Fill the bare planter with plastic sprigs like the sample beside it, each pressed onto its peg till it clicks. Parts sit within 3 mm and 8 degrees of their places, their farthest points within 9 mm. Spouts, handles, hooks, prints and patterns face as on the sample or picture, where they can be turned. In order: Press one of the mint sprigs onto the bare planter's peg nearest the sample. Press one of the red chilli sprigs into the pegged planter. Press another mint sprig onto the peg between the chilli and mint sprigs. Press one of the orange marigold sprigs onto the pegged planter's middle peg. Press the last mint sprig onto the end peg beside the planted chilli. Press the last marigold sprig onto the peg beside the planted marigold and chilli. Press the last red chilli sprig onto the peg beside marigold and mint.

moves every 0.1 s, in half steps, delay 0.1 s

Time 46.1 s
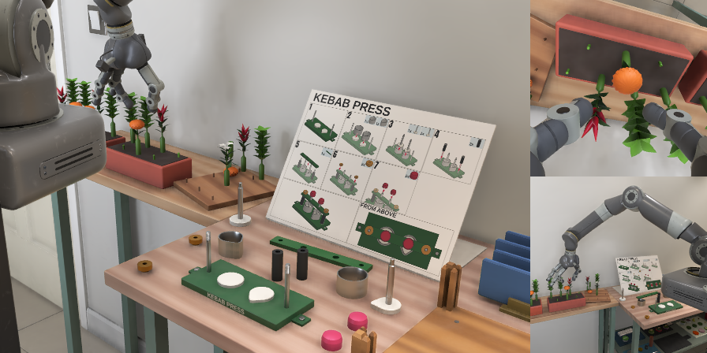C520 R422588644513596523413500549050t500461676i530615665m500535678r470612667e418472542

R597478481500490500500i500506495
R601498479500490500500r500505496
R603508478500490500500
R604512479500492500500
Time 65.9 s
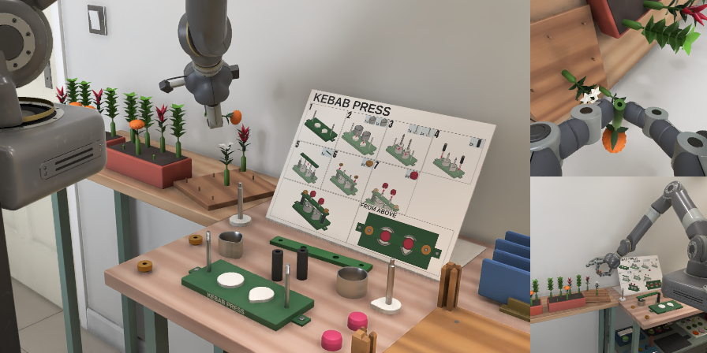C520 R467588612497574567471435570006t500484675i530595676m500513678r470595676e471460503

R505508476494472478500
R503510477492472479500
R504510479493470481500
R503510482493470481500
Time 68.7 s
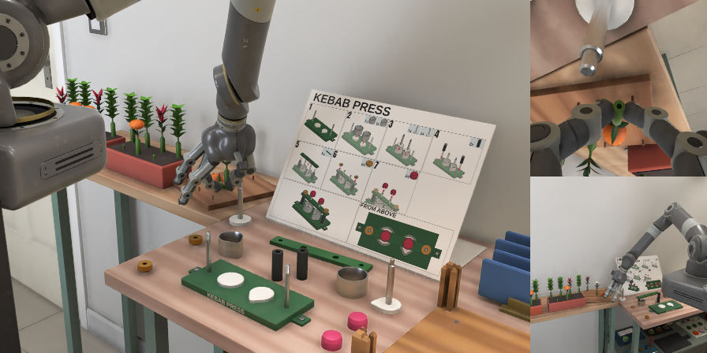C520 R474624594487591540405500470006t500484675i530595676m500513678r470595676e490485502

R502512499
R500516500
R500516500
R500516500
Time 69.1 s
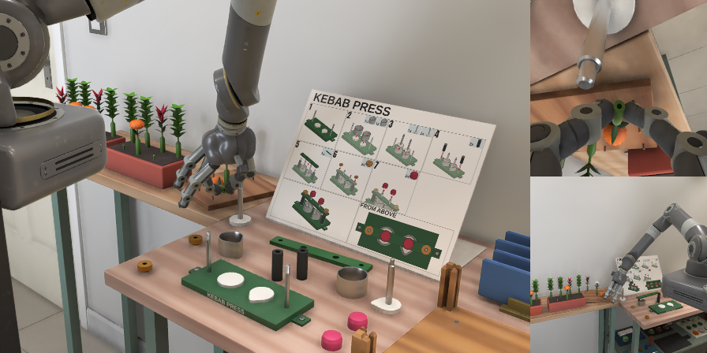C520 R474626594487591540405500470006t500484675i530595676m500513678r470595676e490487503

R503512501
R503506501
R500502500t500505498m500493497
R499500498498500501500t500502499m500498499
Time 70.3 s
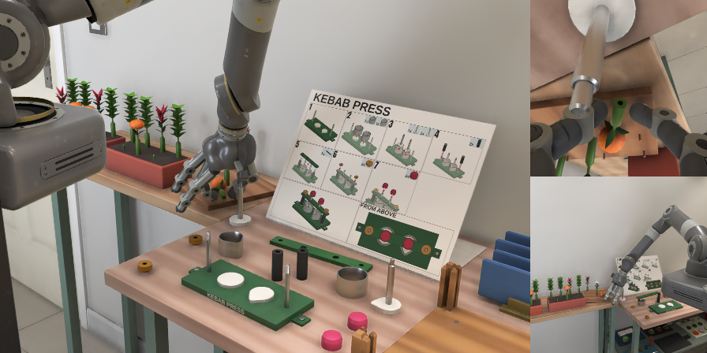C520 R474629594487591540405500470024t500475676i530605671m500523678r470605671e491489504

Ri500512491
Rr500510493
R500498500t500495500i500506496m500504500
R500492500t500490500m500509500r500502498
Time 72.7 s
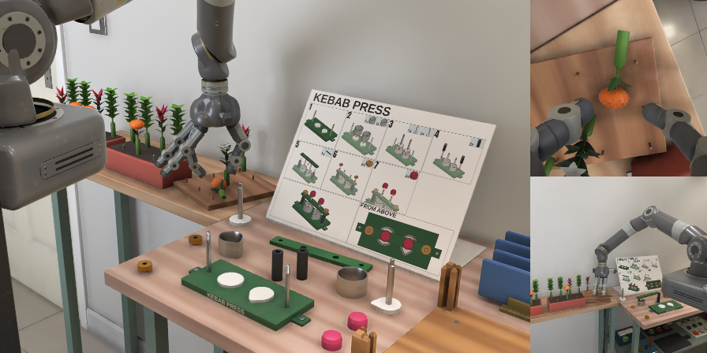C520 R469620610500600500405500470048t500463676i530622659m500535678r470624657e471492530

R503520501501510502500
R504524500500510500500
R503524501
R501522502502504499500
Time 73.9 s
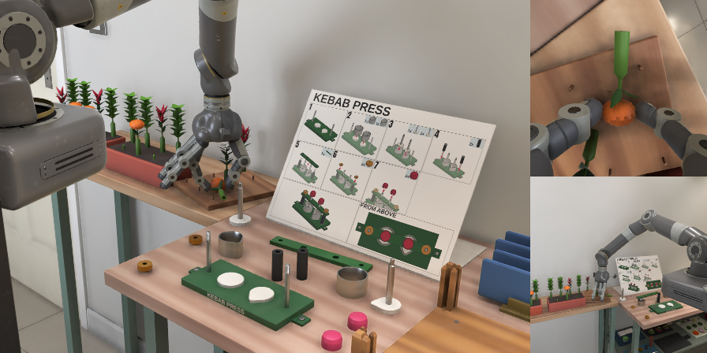C520 R470628610500600501402500478032t500471676i530624657m500526679r470624657e471498532

Rt500504500i500494505m500494499r500493506
Ri500495504r500494505
Rt500504499i500495504r500494504
R500490500t500504499i500494504r500496503
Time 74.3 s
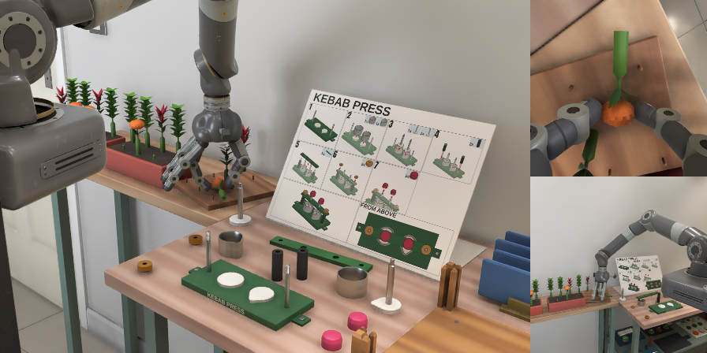C520 R470628610500600500402500478030t500472676i530618662m500525678r470617663e471498532

R500480500i500495504m500494499r500496503
R500474500512504500500i500496503m500494498r500497502
R501474497523510500500
R501476495528512500500
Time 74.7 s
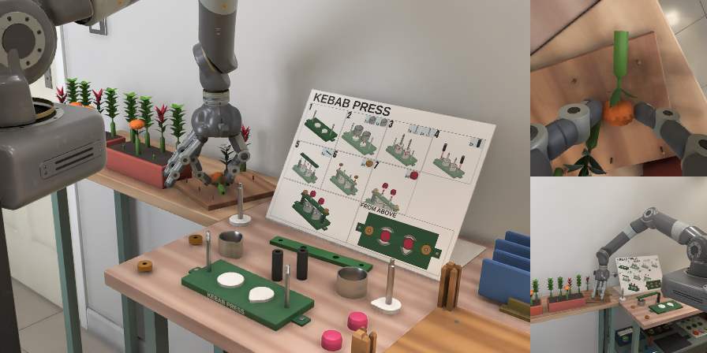C520 R470624610500600507402501480029t500472676i530612667m500525678r470612667e472494530

R501480497531512501500
R499482498533512502500
R498484497533512502500
R500488496526510501500
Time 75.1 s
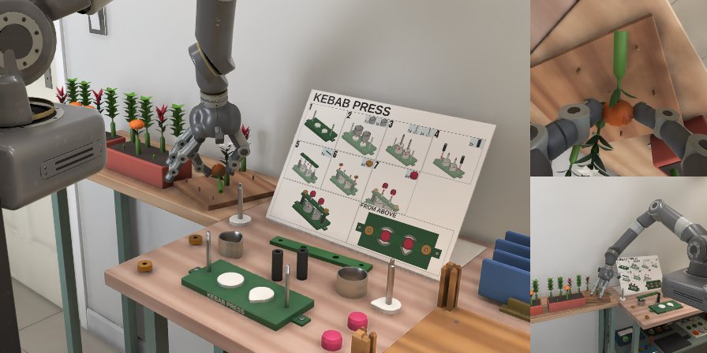C520 R470620610502595530401505491029t500472676i530612667m500524678r470611667e474483523

R496494498519506501500
R496500498516506500500
R498496497517506502500
R496494498515506503500
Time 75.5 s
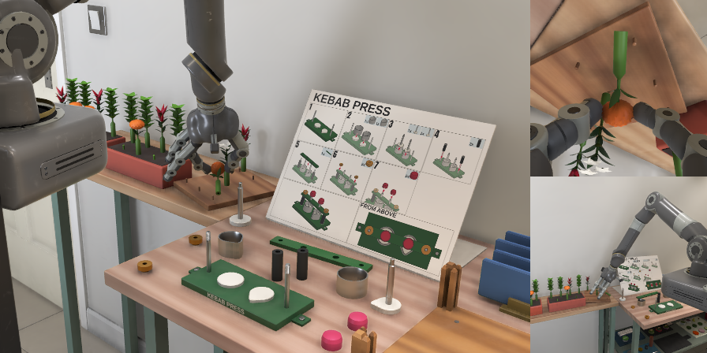C520 R470619610503590544400505497029t500472676i530612667m500524678r470611667e463474525

R500490500516506500500e398484547
R502490503518508499500e408494541
R500488504520508498500e434500529
R502490499525510499500e451508524
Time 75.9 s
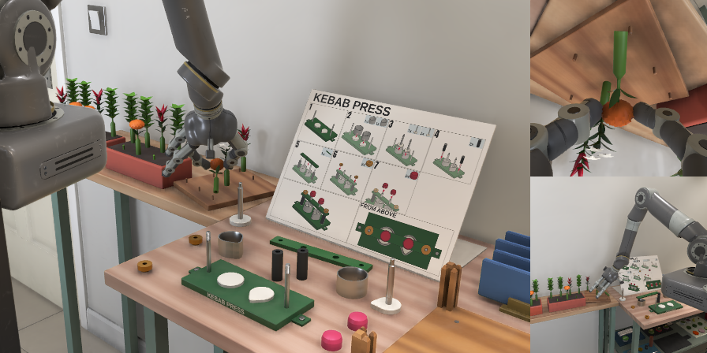C520 R469616610505583555400503503028t500472676i530612667m500524678r470611667e443470535

R502490499530512499500
R499492498532512500500
R499492498532512500500
R501494497528512500500
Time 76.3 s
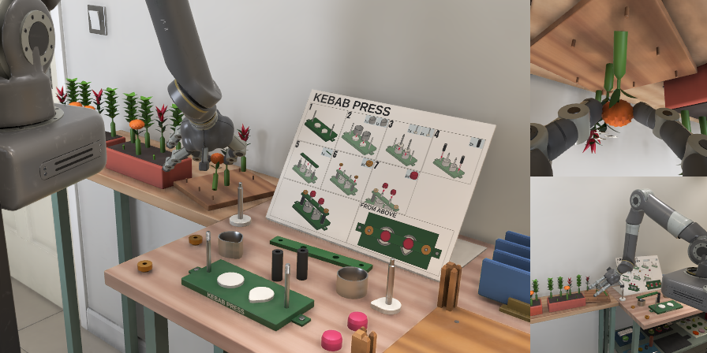C520 R470614610510569572401501513028t500472676i530612667m500524678r470611667e436473539

R499496498522510499500
R499498498
R500500500504500500500
hold
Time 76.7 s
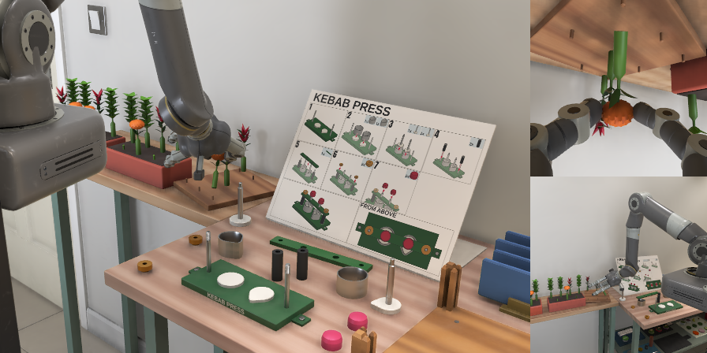C520 R470612610515559579402500519028t500472676i530612667m500524678r470611667e437476541

hold
R497504499500502500500i500499501m500497499
R497510499501502502500
R499518498
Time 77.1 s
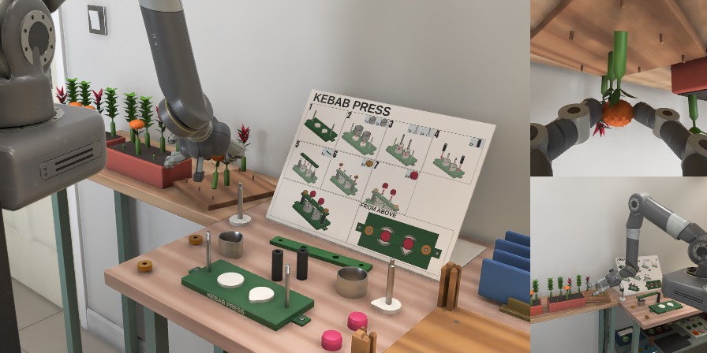C520 R469613610515559580402499519029t500472676i530611667m500524678r470611667e437477541

R502520499
R501518502i500501499r500501500
R498512501
R498504497492500502500
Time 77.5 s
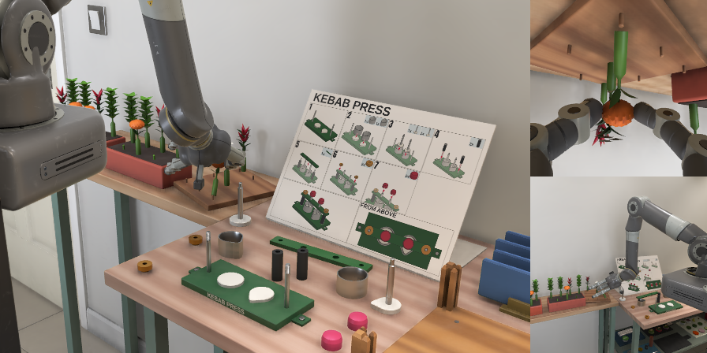C520 R470617610515558580402499519029t500472676i530611668m500524678r470612667e439481543

R498496492483500503500
R498490492477500504500r500501499
R498490489473500506500
R497490488471500505500
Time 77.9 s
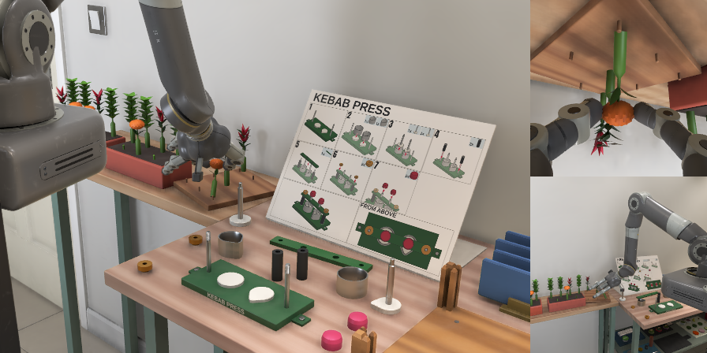C520 R469616609513569572402499519029t500472676i530612667m500524678r470612667e436476541

R496492486466500506500
R495492487465500507500
R497494488466500508500
R500496488469502506500
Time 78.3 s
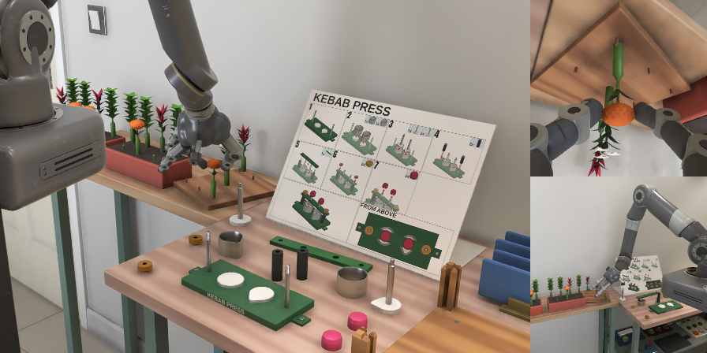C520 R468615605509585552402499519029t500472676i530612667m500524678r470613666e437468535

R504498491475502505500
R500498493479500503500
R502496492477500504500
R499496491475500505500
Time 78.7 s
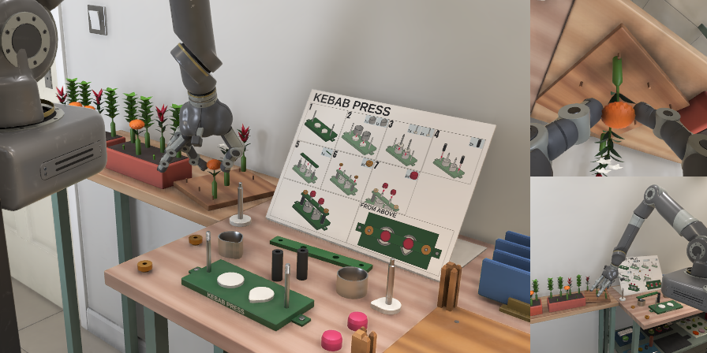C520 R468615603508593535402501520029t500472676i530612667m500524678r470613666e454467526

R499498491476500507500e559530478
R495502491479500508500e539528491
R497502495e518516499
R499500498496500500500e504506500
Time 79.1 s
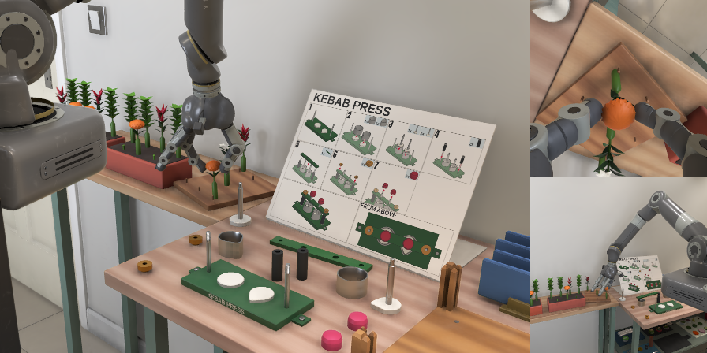C520 R468614601504598520402500520029t500472676i530612667m500524678r470613666e467473521

Re501502502
hold
hold
R499494498
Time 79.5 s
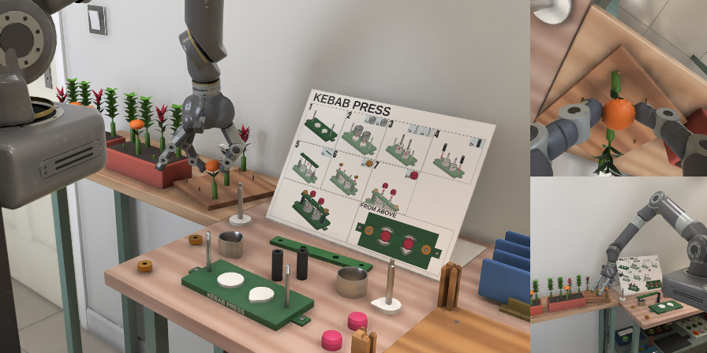C520 R468614600504598519402500520029t500472676i530612667m500524678r470613666e468473521

R497482499
R493466504
R488456511
R470452529501500502500
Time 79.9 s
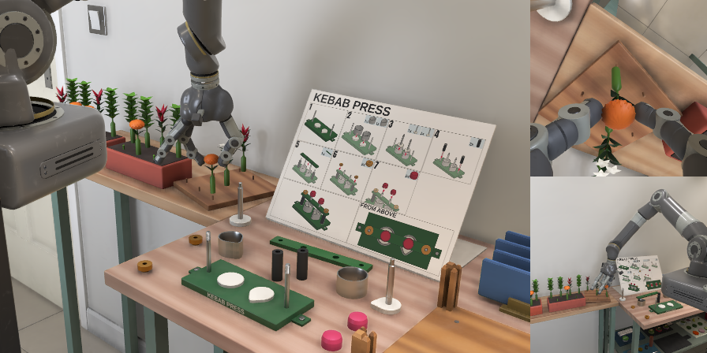C520 R467609601504598519402500520029t500472676i530612667m500524678r470613666e467471520

R450456545503500501500
R437464559
R433470564503500498500
R430476563
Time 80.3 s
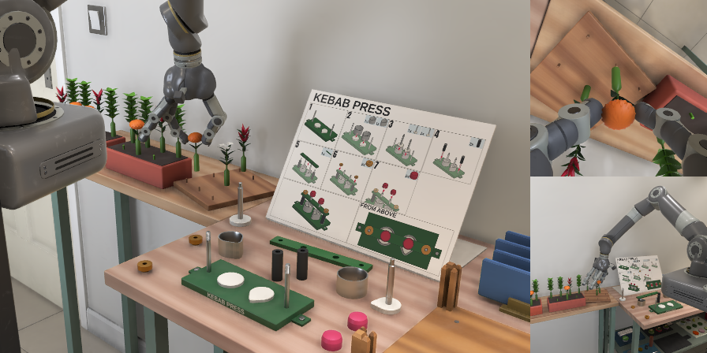C520 R455600612504598521402499520029t500472676i530612667m500524678r470613666e461468522

R430480563504498500500
R429484564504498500500
R430486563504500500500
R438492557504500500500
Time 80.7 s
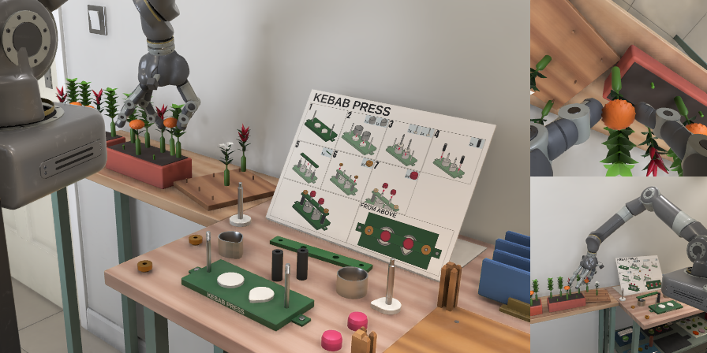C520 R440596626504597523402500519029t500472676i530612667m500524678r470613666e452470530

R447500549
R465508532
R481514515502498499500
R494510506
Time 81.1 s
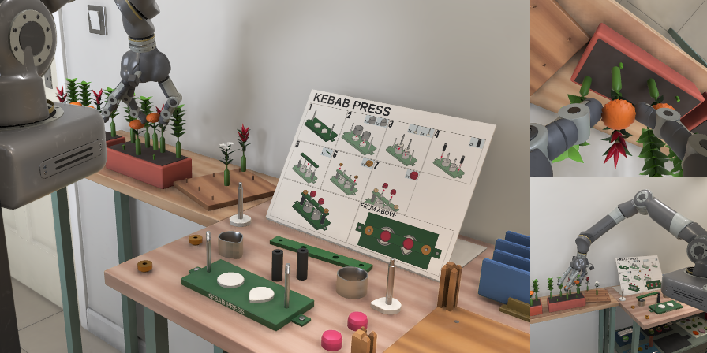C520 R430597635504597524402500519029t500472676i530612667m500525678r470613666e444475537

R498504501503500501500
hold
hold
R501502497504500502500
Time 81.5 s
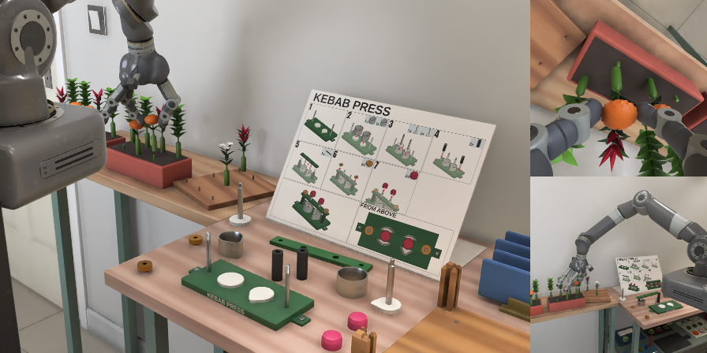C520 R429598636504597525402499519031t500472676i530612667m500526678r470613666e444475538

R501504495506500503500
R502504492507500505500
R500504493506500506500
R501506497
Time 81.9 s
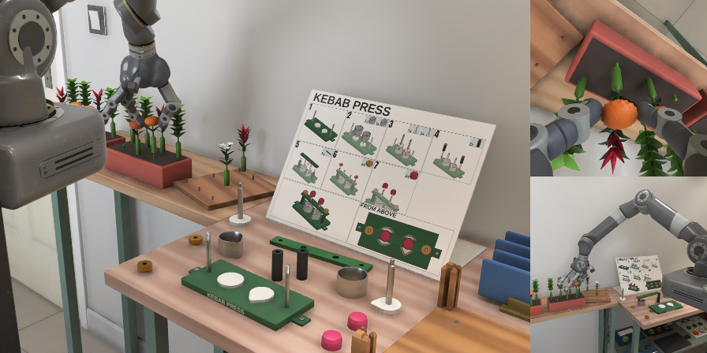C520 R429598635502595530402496519031t500472676i530612667m500526678r470613666e446474537

R500510500
R500512500
R500512500
R500508500
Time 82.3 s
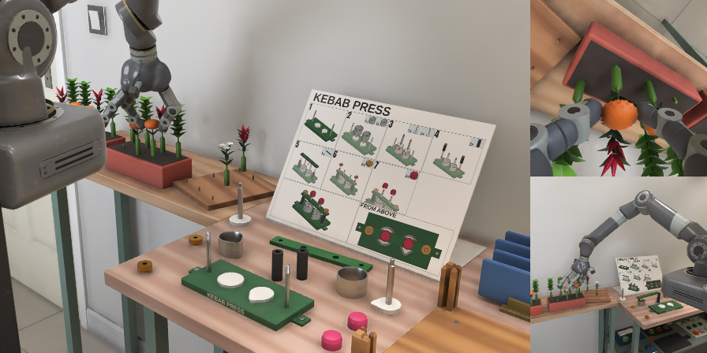C520 R429600635501595530402495519031t500472676i530612667m500526678r470613666e447475537

R499508498
hold
hold
R502502499
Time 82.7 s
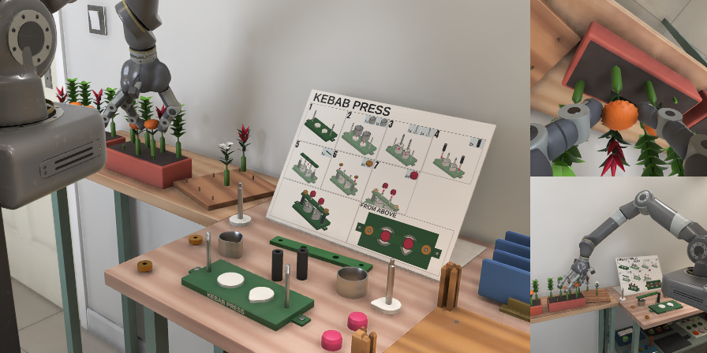C520 R429601635501595531402495519031t500472676i530612667m500526678r470613666e446475537

R502496499
R500492500
R500488500
R499488503
